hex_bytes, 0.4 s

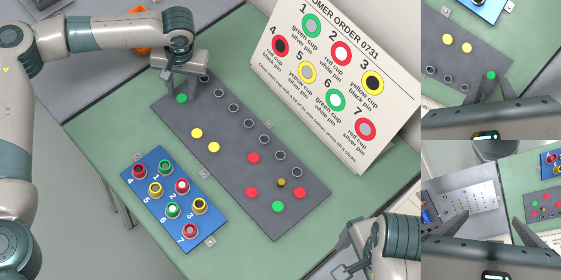R 280 1051 241, 0 100 0, -30 0 96, 128. L -62 1231 757, -1 100 -1, -99 0 17, 42. Camera 1267, 1 89 45, 100 -1 0

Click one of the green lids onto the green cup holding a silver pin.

8008008008008008000007FF7FB80F800800800AC5
